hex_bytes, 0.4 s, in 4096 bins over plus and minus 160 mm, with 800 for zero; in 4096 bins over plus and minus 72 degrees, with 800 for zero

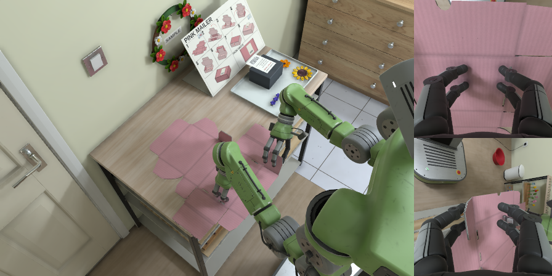R 163 1204 720, -27 73 -63, -53 -66 -53, 56, tips 19 -37 146, 18 35 147, -18 35 147, -18 -36 147. L -14 1247 625, 0 100 0, -63 0 -78, 55, tips 18 36 147, 18 -35 147, -18 -35 146, -18 36 147. Base. Camera 1265, -6 82 57, 100 8 0

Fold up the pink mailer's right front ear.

81F9DD89984F8018089317FC80D80680080080080080080080080080080080080080080080091B800800800800800800800800800800800800800800800
